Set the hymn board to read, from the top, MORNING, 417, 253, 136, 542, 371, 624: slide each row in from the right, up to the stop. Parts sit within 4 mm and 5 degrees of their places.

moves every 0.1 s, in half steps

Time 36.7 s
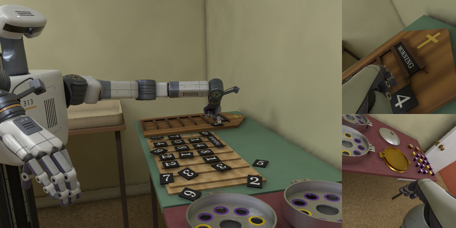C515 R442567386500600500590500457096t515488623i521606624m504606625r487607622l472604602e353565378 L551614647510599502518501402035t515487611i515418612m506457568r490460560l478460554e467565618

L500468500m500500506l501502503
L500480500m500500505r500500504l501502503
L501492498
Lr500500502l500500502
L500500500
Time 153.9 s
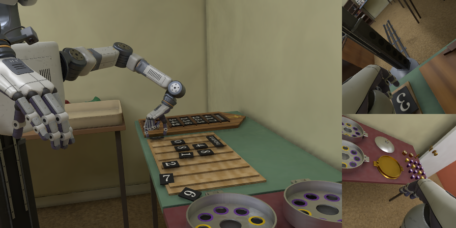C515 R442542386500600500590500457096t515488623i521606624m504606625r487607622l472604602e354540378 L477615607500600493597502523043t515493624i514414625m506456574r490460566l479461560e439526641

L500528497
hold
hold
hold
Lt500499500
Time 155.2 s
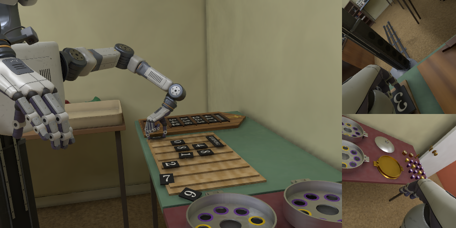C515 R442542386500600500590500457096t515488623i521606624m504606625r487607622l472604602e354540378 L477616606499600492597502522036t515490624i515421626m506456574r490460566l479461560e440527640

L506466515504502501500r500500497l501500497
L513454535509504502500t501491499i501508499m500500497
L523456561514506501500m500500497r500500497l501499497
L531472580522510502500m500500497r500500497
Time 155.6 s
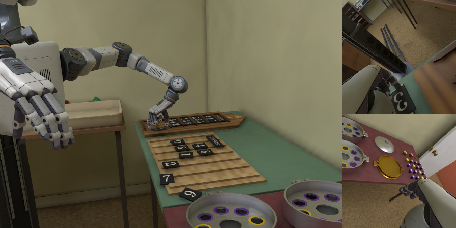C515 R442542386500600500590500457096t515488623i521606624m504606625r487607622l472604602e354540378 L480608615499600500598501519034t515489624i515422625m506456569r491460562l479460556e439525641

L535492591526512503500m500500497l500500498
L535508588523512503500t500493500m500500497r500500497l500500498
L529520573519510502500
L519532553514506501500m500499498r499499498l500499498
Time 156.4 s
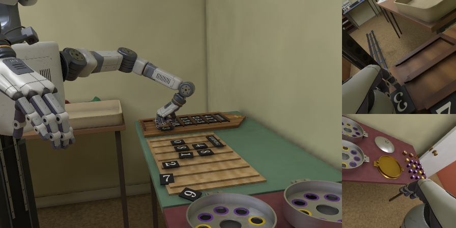C515 R442542386500600500590500457096t515488623i521606624m504606625r487607622l472604602e354540378 L487615635497599517599501511035t515489624i515422625m506455565r490458558l479459552e444532638

hold
L500502500
hold
Lt501494500i500505500
L497500500t500498500i500502500
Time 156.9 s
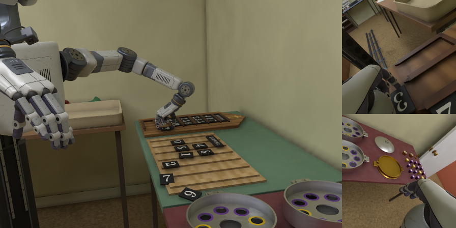C515 R442542386500600500590500457096t515488623i521606624m504606625r487607622l472604602e354540378 L487615635498598517599500511035t515489625i515421625m506455564r490458557l479459552e444531638

L496500502t500501500i500499500
L496498505t500504500i500497500
L500498500500498503500t500505500i500495500
L508496471498496509500t500507500i500492500m500501504r500501504l500500502
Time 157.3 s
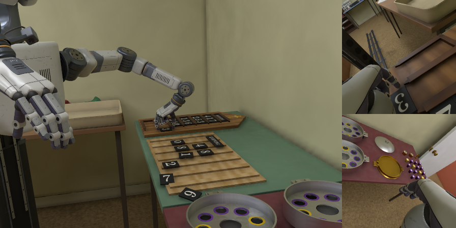C515 R442542386500600500590500457096t515488623i521606624m504606625r487607622l472604602e354540378 L487614635497598517599501512042t515493625i515417625m506456564r490458557l479459552e444531639

L511496437497492513500t500502500m500501507l500501503
L484494436497490520500m500501507r500501503
L451492459497488523500m500500505r500500502
L447494494498492516500m500500503r500500502l500500502
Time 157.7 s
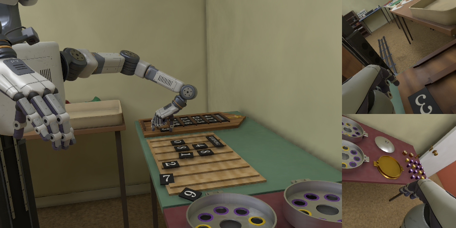C515 R442542386500600500590500457096t515488623i521606624m504606625r487607622l472604602e354540378 L481613624483597515597514519045t515495625i515412625m506457572r490459562l478460555e447535637

L464498523499496507500
L479500552m500500501r500500502
L483500570r500500502l500500502
L484500582
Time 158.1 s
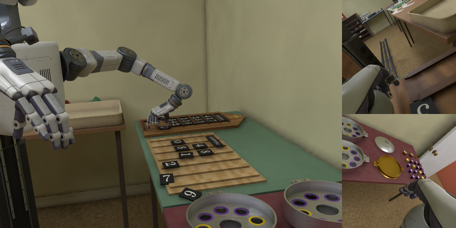C515 R442542386500600500590500457096t515488623i521606624m504606625r487607622l472604602e354540378 L477613635481597514597516519045t515495625i515412625m506457574r490459564l478460558e443531639

L485500577r500500502
L487500566r500501501l501500501
L491500547r500501501
L496500525l501501501
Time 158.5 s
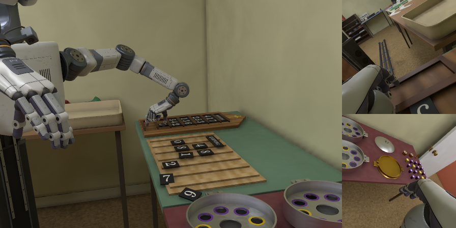C515 R442542386500600500590500457096t515488623i521606624m504606625r487607622l472604602e354540378 L475613647481597514597516520045t514494625i515412625m506457574r490460566l479460559e441529640

hold
L500500500
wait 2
L503488487500498500500
L505476468498494499500
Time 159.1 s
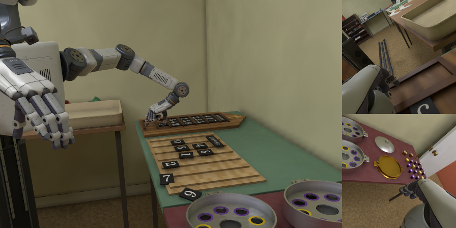C515 R442542386500600500590500457096t515488623i521606624m504606625r487607622l472604602e354540378 L475612646481597514597516520045t515494625i515412625m506457574r490460566l479461560e441528640

L508470435501486496500
L509474405502476494500
L510482381502468494500
L510492371502464494500
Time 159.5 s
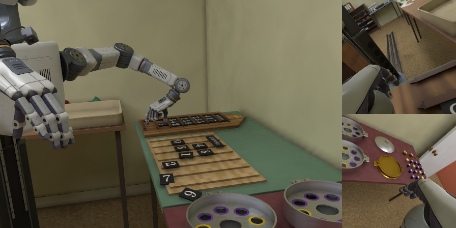C515 R442542386500600500590500457096t515488623i521606624m504606625r487607622l472604602e354540378 L476607629483598513593512534045t515494625i515412625m506457574r490460566l479461560e440527640

L511498363501460493500
L512500359503460492500
L510500361503460492500
L510502361503460492500
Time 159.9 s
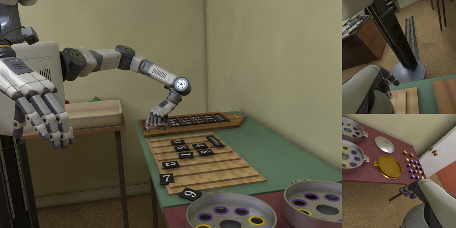C515 R442542386500600500590500457096t515488623i521606624m504606625r487607622l472604602e354540378 L479607603484598511582506557045t515494625i515412625m506457574r490460566l479461560e443529639

L512502359503458492500
L513500360505458494500
L512500362505460494500e533530478
L512500359505460494500e537530473
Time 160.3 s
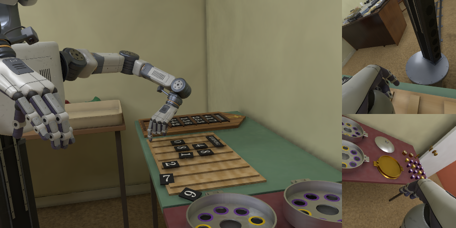C515 R442542386500600500590500457096t515488623i521606624m504606625r487607622l472604602e354540378 L481607575486598511564500577045t515494625i515412625m506457574r490460566l479461560e448535636

L512500359505460494500e543534465
L512502362505460497500e546534460
L512502362505460497500e550542450
L512500362507460495500e553540442
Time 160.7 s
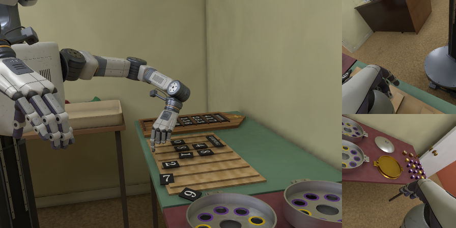C515 R442542386500600500590500457096t515488623i521606624m504606625r487607622l472604602e354540378 L483607548485598512540495591045t515494625i515412625m506457574r490460566l479461560e457542627

L510500361507460495500
L513500360508460496500
L512500362507460498500
L512504365507460498500
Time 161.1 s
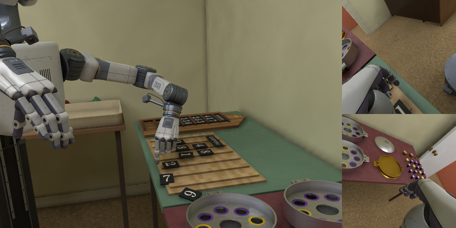C515 R442542386500600500590500457096t515488623i521606624m504606625r487607622l472604602e354540378 L485607520484598513515489598045t515494625i515412625m506457574r490460566l479461560e469550612

L510514381506464499500
L508522399506470499500
L506528434504480498500
L503528467503490500500
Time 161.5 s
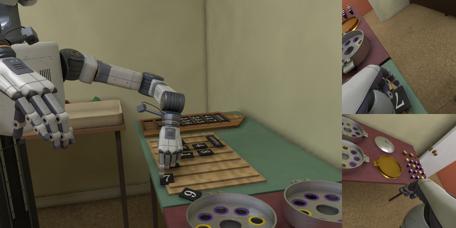C515 R442542386500600500590500457096t515488623i521606624m504606625r487607622l472604602e354540378 L487610500482597514494485599045t515494625i515412625m506457574r490460566l479461560e476556596

L502520491
hold
L500502500
hold
hold
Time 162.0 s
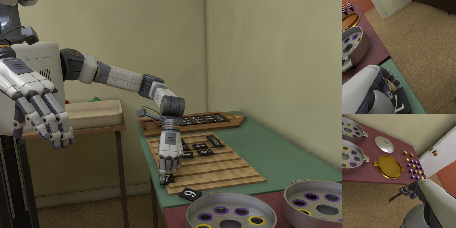C515 R442542386500600500590500457096t515488623i521606624m504606625r487607622l472604602e354540378 L487613499481597514493484599045t515494625i515412625m506457574r490460566l479461560e476558595

L500516497498498499500t501496500i500505500
L501532496496496499500
L500530497t500497500i500505500e497506500
Lt500497500i500505500
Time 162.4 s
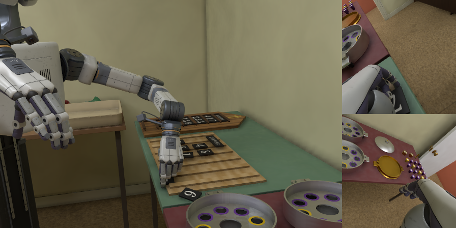C515 R442542386500600500590500457096t515488623i521606624m504606625r487607622l472604602e354540378 L487617498481597512491486599039t515491625i515417625m506457574r490460566l479461560e475559595

Lt500497500i500505500
Lt500497500i500505500
Lt500501500i500501500
L500496500t500497500i500504500l500500499
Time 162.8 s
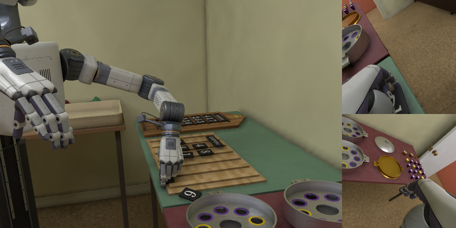C515 R442542386500600500590500457096t515488623i521606624m504606625r487607622l472604602e354540378 L487617498481598512491486599036t515490625i515421625m506457574r490460566l479461560e475559595

L500484503500502500500t500493499i500507499m500500497r500500497l500500497
L500468510500504500500
L500454536498512499500t501491499i501507499m500500497r500500497l501500497
L501450567498520499500m500500497r500500497l501499497
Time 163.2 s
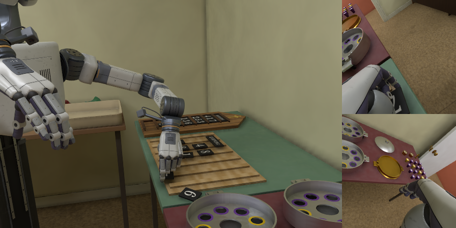C515 R442542386500600500590500457096t515488623i521606624m504606625r487607622l472604602e354540378 L487612500482598512495487599034t515489624i515422625m506457571r490460563l479461557e475556597

L501462602497530500500t500492500i501508500m500500497r500500497
L499480624496536502500m500500497r500500497l500500498
L498496641496542502500m500500497l500499498
L498500641496544502500
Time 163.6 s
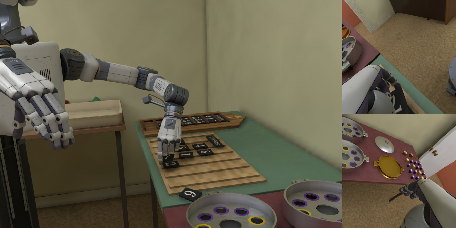C515 R442542386500600500590500457096t515488623i521606624m504606625r487607622l472604602e354540378 L487607523485598513517489598034t515489624i515422626m506457567r491460560l479460554e468550614

L500500642496544502500m500499498r499499499
L498500641498544503500
L500500640499542502500
L500502640499542502500m500500499r500499499
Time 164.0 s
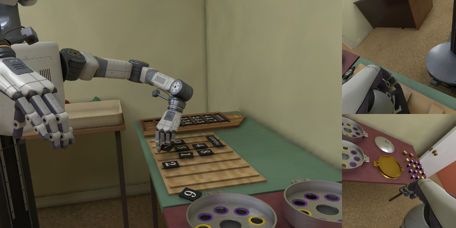C515 R442542386500600500590500457096t515488623i521606624m504606625r487607622l472604602e354540378 L487607551489598515545492589035t515489624i515422626m506456565r490459559l479459553e458543627

L502502644498544503500
L499500644498544503500
L498500641498544503500
L498502641499544504500
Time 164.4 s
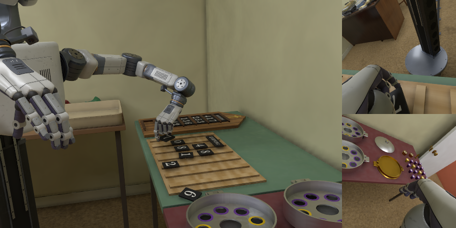C515 R442542386500600500590500457096t515488623i521606624m504606625r487607622l472604602e354540378 L487607580492599515569495572035t515489624i515422626m506456564r490459558l479459553e450536635

L500502640499544504500
L502502644499544504500
L500502642499542504500
L499502644500542503500
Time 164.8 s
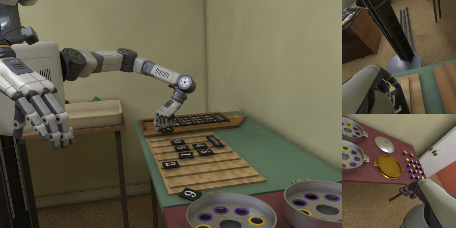C515 R442542386500600500590500457096t515488623i521606624m504606625r487607622l472604602e354540378 L487607608494599515587498549035t515489624i515422626m506456564r490459558l479459553e445531638

L498506636500542503500
L500510622500540503500
L502524598502532504500
L502536568502522501500
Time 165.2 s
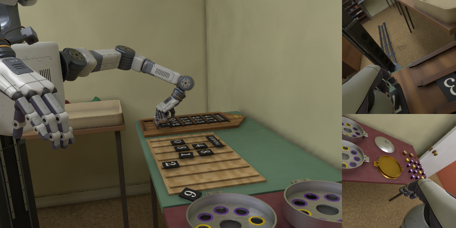C515 R442542386500600500590500457096t515488623i521606624m504606625r487607622l472604602e354540378 L487609632496599516597500525035t515489624i515422626m506456564r490459558l479459553e442529639

L502540537
L500532516503506500500
L500516503
L500506500
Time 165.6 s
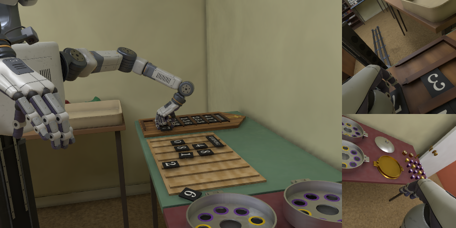C515 R442542386500600500590500457096t515488623i521606624m504606625r487607622l472604602e354540378 L487615637496598517598501519035t515489624i515422626m506456564r490459558l479459553e444531639

hold
hold
L499500502500496500500t501496500i500504500
L496498502500494500500t501500500i500500501
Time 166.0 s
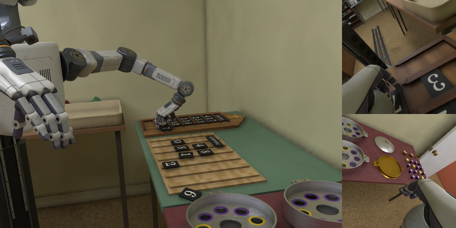C515 R442542386500600500590500457096t515488623i521606624m504606625r487607622l472604602e354540378 L487615637496598517598500521035t515489624i515421626m506456564r490459558l479459553e444531639

L496498505t500502500i500498500
L499498502499498502500t499504500i500496500
L508496481497500508500t499508500i500490499m500500502r500500502l500500502
L515496456497502513500t500507500i500492499m500501506r500500503l500501504
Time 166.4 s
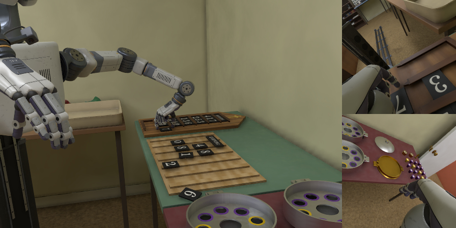C515 R442542386500600500590500457096t515488623i521606624m504606625r487607622l472604602e354540378 L487614635493599516597503522045t514495625i515414626m506456566r490459559l479459554e444532638

L517496440498504516500t500502500m500500506r500500504e536530477
L510494439496504518500t501498500m500500506r500500503l500500503
L477494454496502515500i500501500m500500504r500500503l500500502
L442496470499502512500i500501500m500500503l500500502
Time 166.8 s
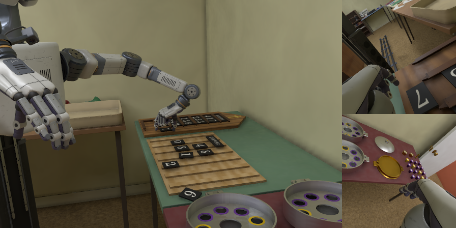C515 R442542386500600500590500457096t515488623i521606624m504606625r487607622l472604602e354540378 L485613625483597514597514520045t515495625i515412625m506456573r490459563l478460558e449536635

L442498500r500500502
L461498523499500502500
L481500554r500501501
L484502572r500501501l501501501
